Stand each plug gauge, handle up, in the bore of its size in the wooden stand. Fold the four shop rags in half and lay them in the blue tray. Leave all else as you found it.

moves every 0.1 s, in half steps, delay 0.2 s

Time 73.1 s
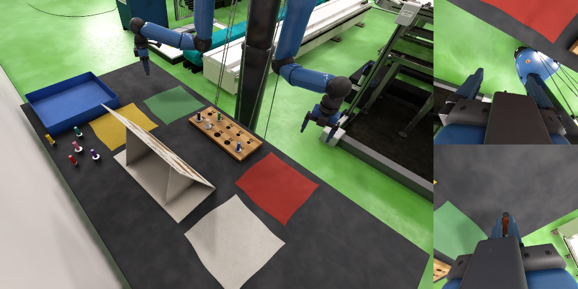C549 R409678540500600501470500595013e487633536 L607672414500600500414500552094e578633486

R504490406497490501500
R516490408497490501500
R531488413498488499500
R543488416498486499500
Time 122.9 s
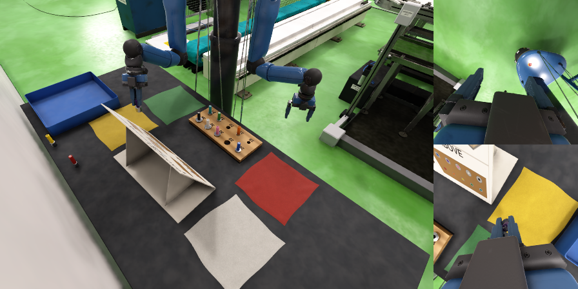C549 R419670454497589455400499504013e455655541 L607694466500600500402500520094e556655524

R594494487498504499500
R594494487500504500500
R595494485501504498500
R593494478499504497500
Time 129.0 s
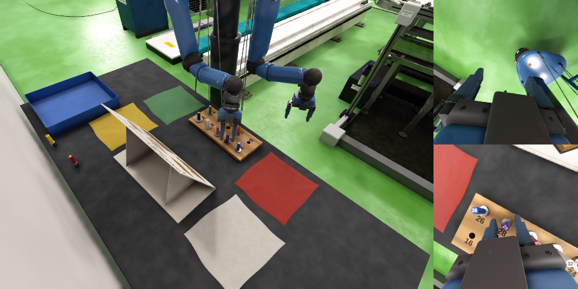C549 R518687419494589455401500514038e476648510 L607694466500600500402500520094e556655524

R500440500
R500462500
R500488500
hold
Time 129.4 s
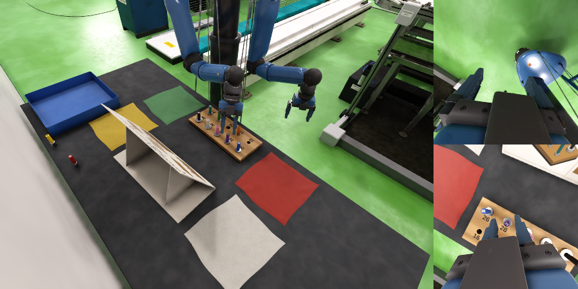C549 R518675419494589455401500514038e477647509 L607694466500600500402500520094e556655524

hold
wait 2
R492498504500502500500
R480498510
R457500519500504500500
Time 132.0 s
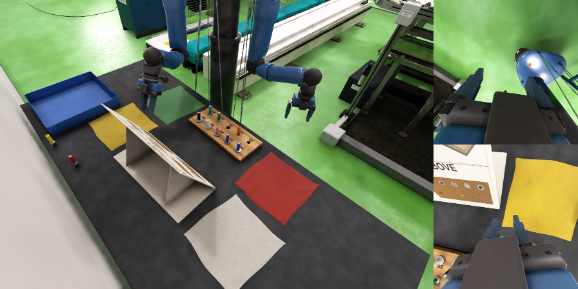C549 R425674449480589459410500544032e456655544 L607694466500600500402500520094e556655524

R405500504499514502500
R405500498501512503500
R406502490502512501500
R408502478500512500500
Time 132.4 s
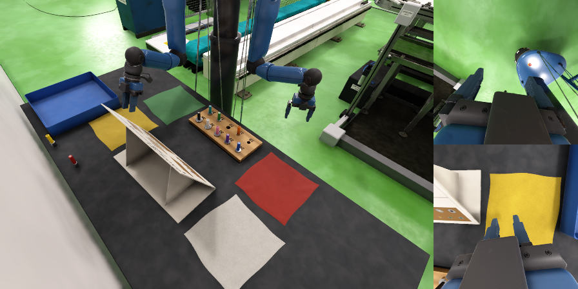C549 R404674451476589461415500553032e454655538 L607694466500600500402500520094e556655524

R412502468499510502500
R414502463499508502500
R413502458500508500500
R414502454500508500500
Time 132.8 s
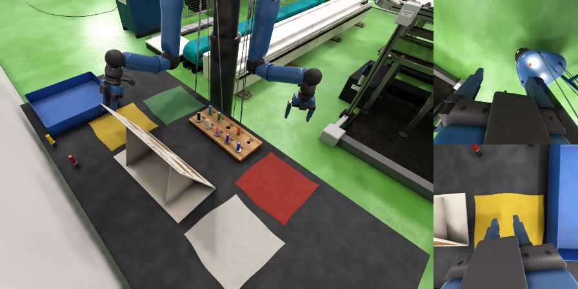C549 R384675446473589464420500560032e445654527 L607694466500600500402500520094e556655524

R414502454499508502500
R414502454499508502500
R414502454500508500500
R414500454500508500500
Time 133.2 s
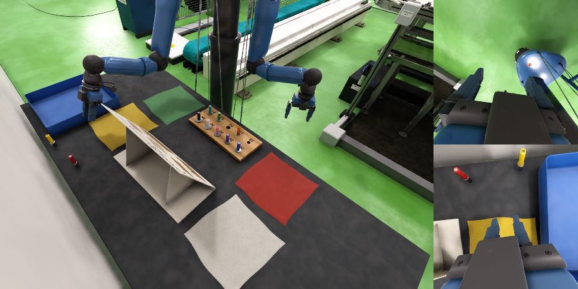C549 R364676436471589465423500564032e433649515 L607694466500600500402500520094e556655524

R417500453499508502500
R417502453499508502500
R416502455499508502500
R426500458499506502500
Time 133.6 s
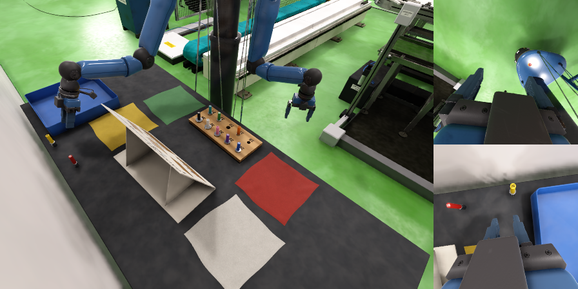C549 R346677426469589467427500569032e420640503 L607694466500600500402500520094e556655524

R436500464500506500500
R456498474
R474498484499502502500
R490498492
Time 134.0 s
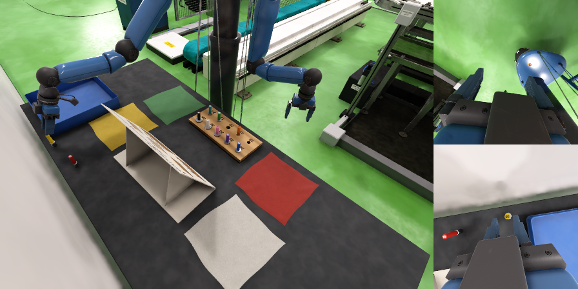C549 R330677418468589469431500572032e407626493 L607694466500600500402500520094e556655524

hold
R501498498500500500500
R501500498
hold
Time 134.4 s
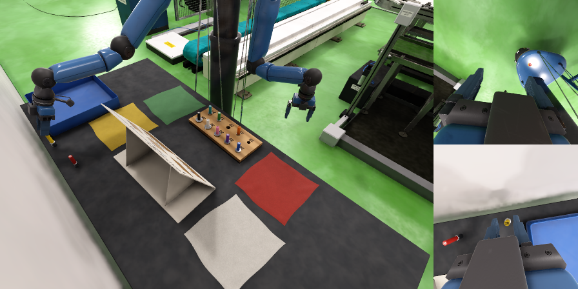C549 R327677416467589469431500573032e404622490 L607694466500600500402500520094e556655524

hold
hold
R502508501
R501518503
R499528502
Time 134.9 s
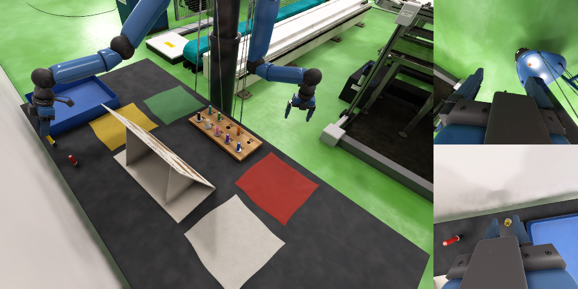C549 R327677416467589469431500573032e404621490 L607694466500600500402500520094e556655524

R500534500
R500536500
R500532500
R500524500
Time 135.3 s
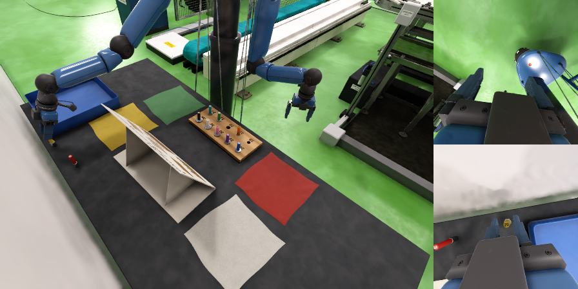C549 R328684416467589469431500573032e404621490 L607694466500600500402500520094e556655524

R500516500
R500510500
hold
R500500500
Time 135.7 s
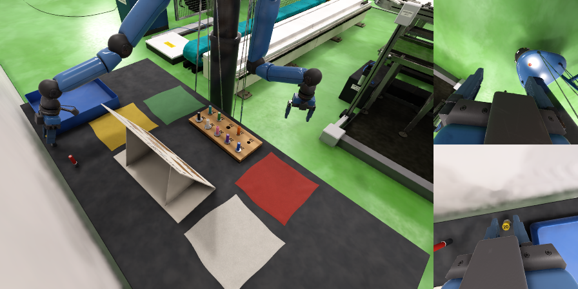C549 R328689416467589469431500573032e403619489 L607694466500600500402500520094e556655524

R500500500500500500468
hold
hold
hold
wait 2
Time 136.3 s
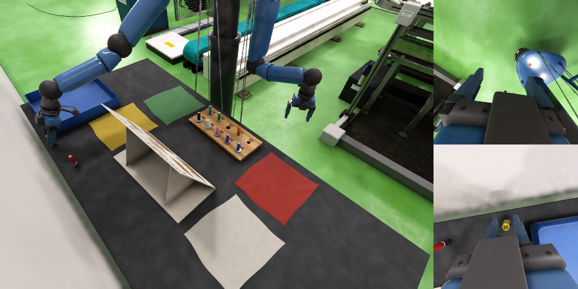C549 R327690416467589469431500573027e402619489 L607694466500600500402500520094e556655524

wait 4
R502502501
hold
hold
R502492501
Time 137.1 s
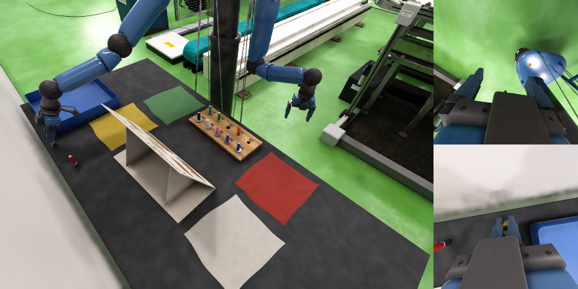C549 R327690416467589469431500573013e402619489 L607694466500600500402500520094e556655524

R502478501
R502454501
R509442505
R528444516500496500500
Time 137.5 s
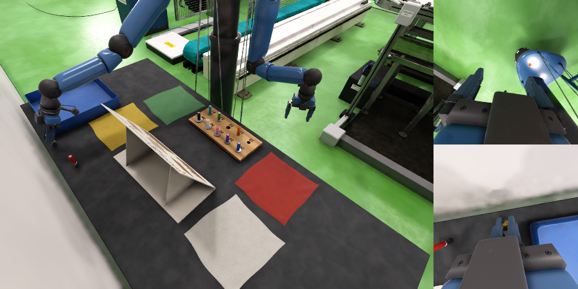C549 R328688416467589469431500573013e403620489 L607694466500600500402500520094e556655524

R550458526500492500500
R570474536500490500500
R581486542500488500500
R586492544500488500500
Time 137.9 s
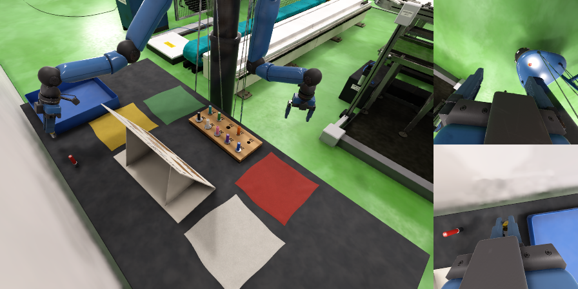C549 R334676419468589468429500571013e409629495 L607694466500600500402500520094e556655524

R588494544501486498500
R588494544501486498500
R586494546500488500500
R586494546500488500500
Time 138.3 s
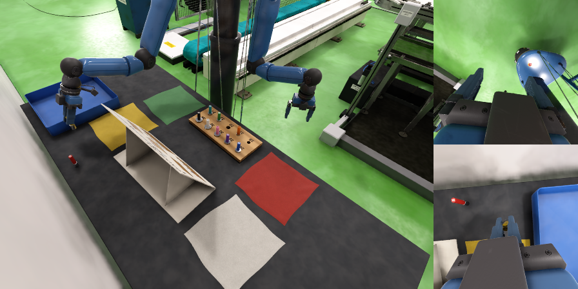C549 R352674429471589465423500564013e423643506 L607694466500600500402500520094e556655524

R588492544501486498500
R588492544501486498500
R588494544500488500500
R587494542500488500500
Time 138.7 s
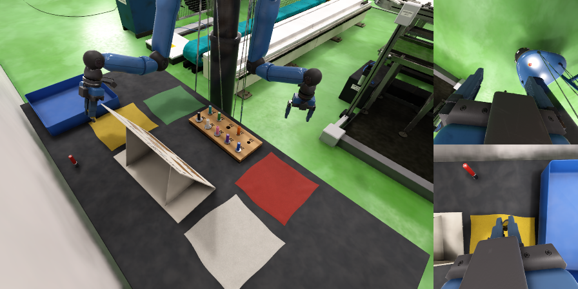C549 R372672439474589462417500556013e435650517 L607694466500600500402500520094e556655524

R587494542501486498500
R590494532501486498500
R594494521500486500500
R595496507500486500500
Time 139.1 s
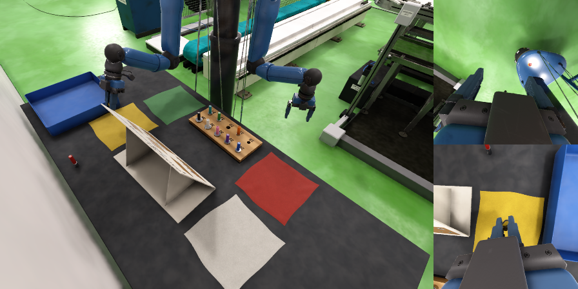C549 R388670448477589460413500549013e447655529 L607694466500600500402500520094e556655524

R599498497501486498500
R600498493501484498500
R598496493500484500500
R598496493500484500500
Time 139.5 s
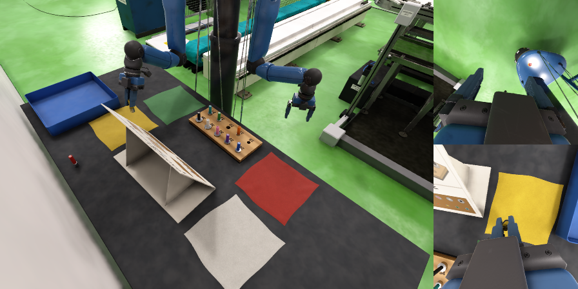C549 R409669452481589458408500540013e454655539 L607694466500600500402500520094e556655524

R601498491499486497500
R600498493499486497500
R598496493501484498500
R599496491501484498500
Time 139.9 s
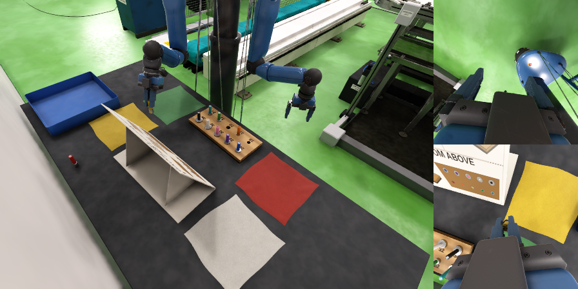C549 R431668451486589457404499529013e456655544 L607694466500600500402500520094e556655524

R601498491500486500500
R601498491500486500500
R601498490499488497500
R601500490499488497500
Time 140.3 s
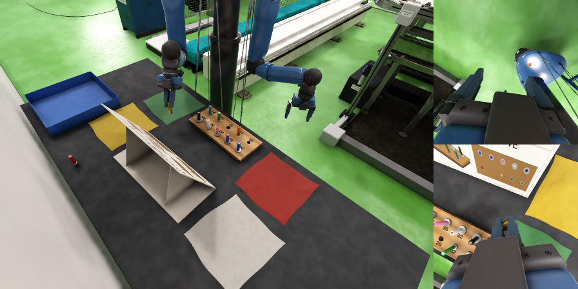C549 R453668449491589456402499519013e454655544 L607694466500600500402500520094e556655524

R600502489501488498500
R600500489501490498500
R600500489500490500500
R601500490500490500500
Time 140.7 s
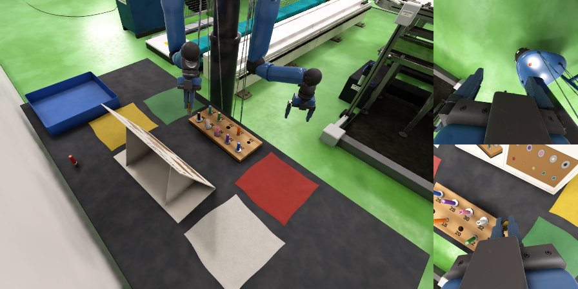C549 R478668447496589455400500509013e455655538 L607694466500600500402500520094e556655524

R601500491501490498500
R596500492501490498500
R593500491501490498500
R579498492501490498500
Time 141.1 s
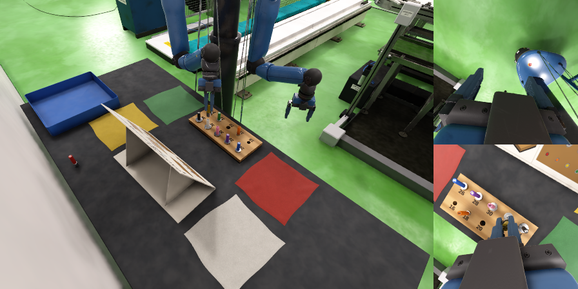C549 R500668445499589455400499502013e462655530 L607694466500600500402500520094e556655524

R563498495498492499500
R542500496
R525504496501498498500
R511526500
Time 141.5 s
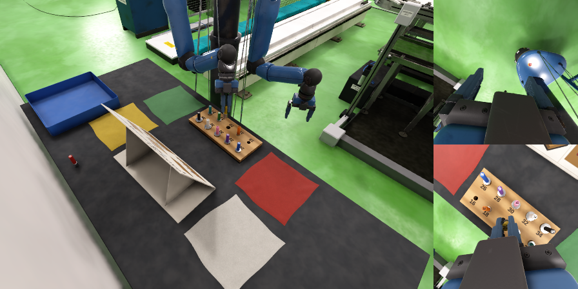C549 R516668444502589455400500496013e469653524 L607694466500600500402500520094e556655524

R502550501
R500554500
R500542500
R499524502
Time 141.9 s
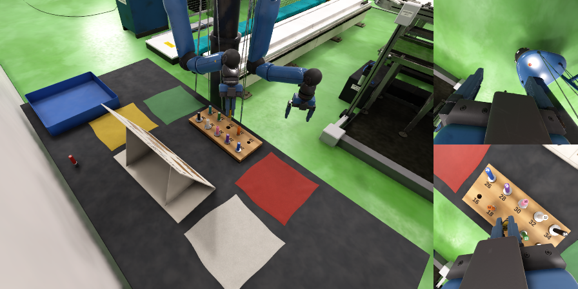C549 R521674444503589455400500494013e469653524 L607694466500600500402500520094e556655524

hold
hold
hold
hold
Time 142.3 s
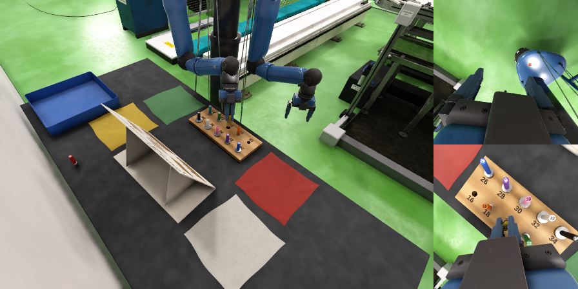C549 R521680444503589455400500494013e468653526 L607694466500600500402500520094e556655524

hold
R500504500
R500508500
R498510499
R498510499
R500510500
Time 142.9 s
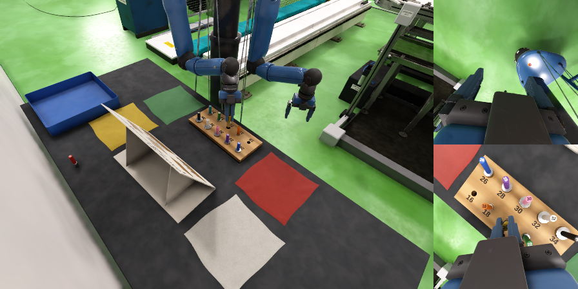C549 R521681444503589455400500494013e468653526 L607694466500600500402500520094e556655524

R500508500
R499506502
R499506502
R500506500
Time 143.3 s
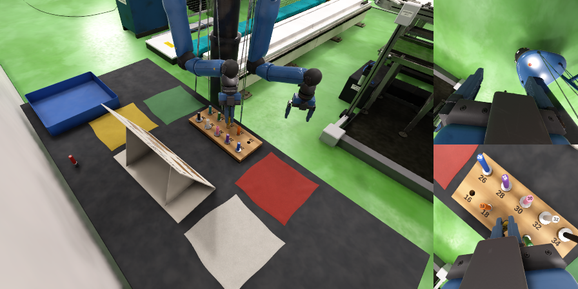C549 R520683443503589455400500494013e467654526 L607694466500600500402500520094e556655524

R500508500
R500510500
R500510500
R499510502
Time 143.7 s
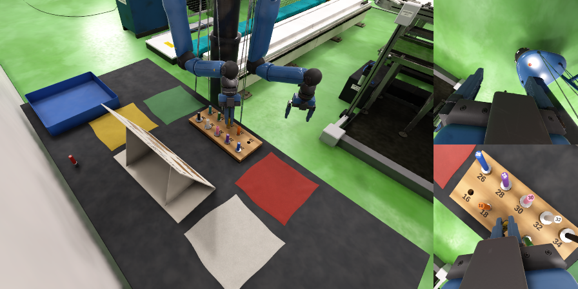C549 R520685443503589455400500494013e467654527 L607694466500600500402500520094e556655524

R499508502
R500506500
R500504500
R500506500
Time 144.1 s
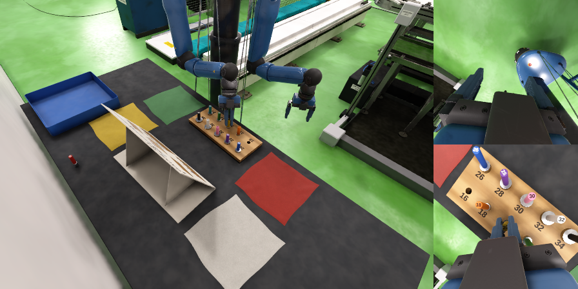C549 R520687444503589455400500494013e466654527 L607694466500600500402500520094e556655524

R500508500
R500500500
hold
hold
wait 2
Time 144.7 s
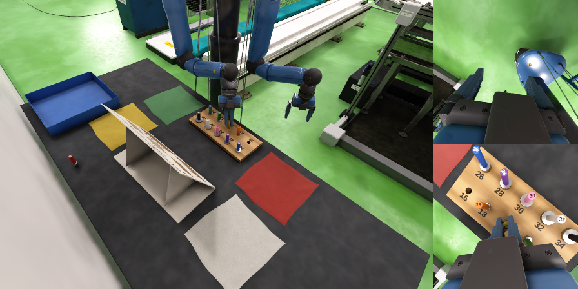C549 R520687444503589455400500494013e466654527 L607694466500600500402500520094e556655524

hold
R500500500500500500525
hold
hold
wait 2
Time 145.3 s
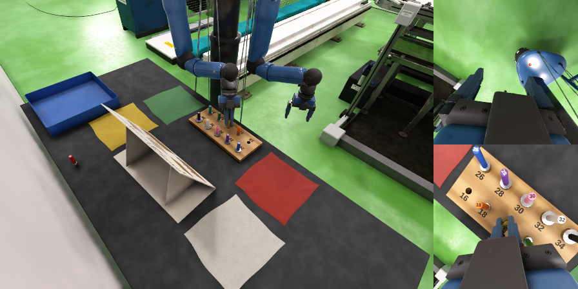C549 R520687444503589455400500494014e466654527 L607694466500600500402500520094e556655524

hold
R500492500
R500476500
R500456500
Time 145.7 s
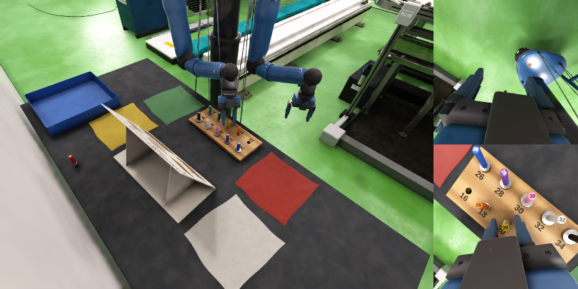C549 R520687444503589455400500494038e466654527 L607694466500600500402500520094e556655524

R500440500
R500444500
R500470500
hold
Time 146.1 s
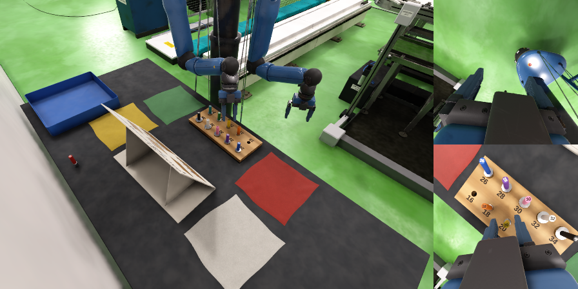C549 R520678444503589455400501494038e468653526 L607694466500600500402500520094e556655524

hold
R489500500
R476498502
R454498505499504502500
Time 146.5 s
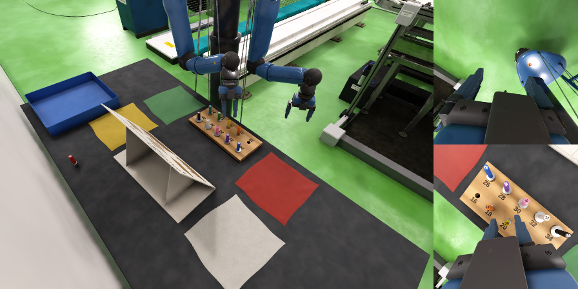C549 R520675444503589455400500494038e469653525 L607694466500600500402500520094e556655524

R432500507499506502500
R414500508500506500500
R404498508500506500500
R399498509500506500500
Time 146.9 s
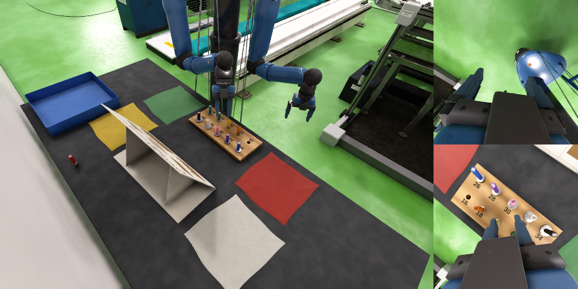C549 R511675444501589455400500497038e464654528 L607694466500600500402500520094e556655524

R399498509500506500500
R399498509499508502500
R401498509499508502500
R401500509499506502500
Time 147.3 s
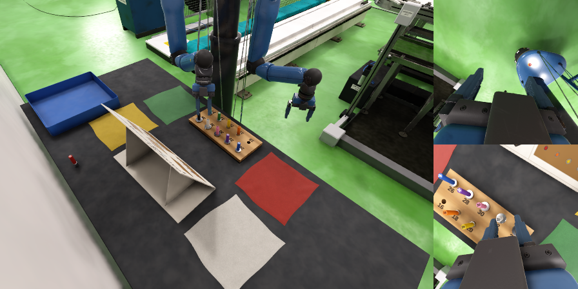C549 R491674446500589455400500500038e456655537 L607694466500600500402500520094e556655524

R399500509499508502497
R399498509499508502497
R399500509499508502500
R399502509499508502500
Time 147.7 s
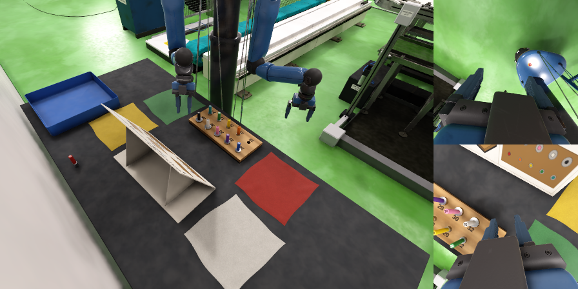C549 R466674448497589455400500506038e454655546 L607694466500600500402500520094e556655524

R399502509499508502500
R399502509500508500500
R399502509500508500500
R400502507501510503500
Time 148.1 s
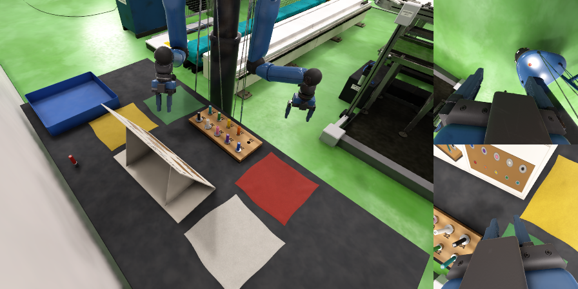C549 R444674450495589454401500512035e456655549 L607694466500600500402500520094e556655524

R400502507501510503500
R400502507499508502500
R401502505499508502500
R403502497502508501500
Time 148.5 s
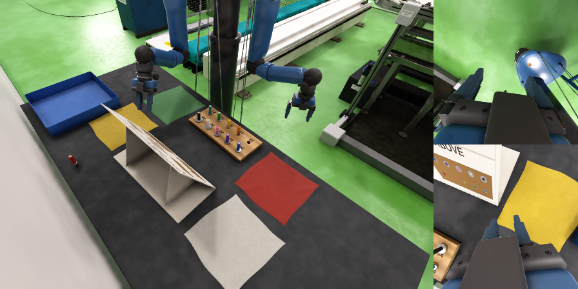C549 R424675452492589455402500517035e457655544 L607694466500600500402500520094e556655524

R407504488502508501500
R415504472499508502500
R420502456499506502500
R427500444502506501500
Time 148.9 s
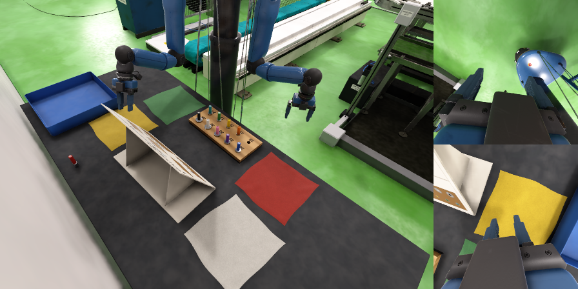C549 R400675451489589456403500523035e451655535 L607694466500600500402500520094e556655524

R431502433500506500500
R435502426499504502500
R438502425499504502500
R441500422500504500500
